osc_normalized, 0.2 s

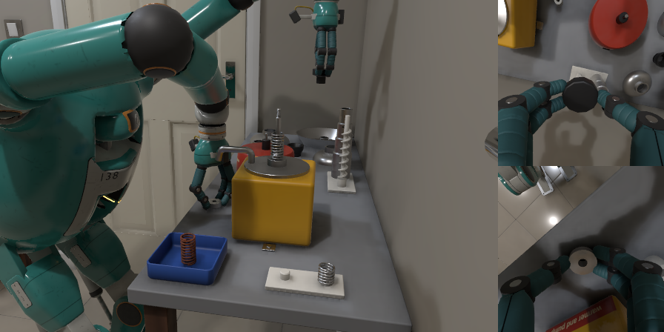R 360 31 18, 0 -1 -100, 46 89 0, 25, tips 0 -21 145, 12 22 146, -12 21 146. L 555 239 303, 0 0 -100, -32 95 0, 34, tips 0 26 145, 12 -25 146, -12 -25 146. Camera 690 -731 368, -29 91 -31, 95 31 1

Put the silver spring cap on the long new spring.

[0.001, -0.001, 0.011, 0.000, 0.000, 0.000, 0.84, 0.000, 0.000, 0.000, 0.000, -0.008, 0.006, 0.000, 0.000, 0.000, 0.000, 0.000, 0.000, 0.000, 0.000, 0.000, 0.70, 0.000, 0.000, 0.000, 0.000, 0.000, 0.000, 0.000, 0.000, 0.000]
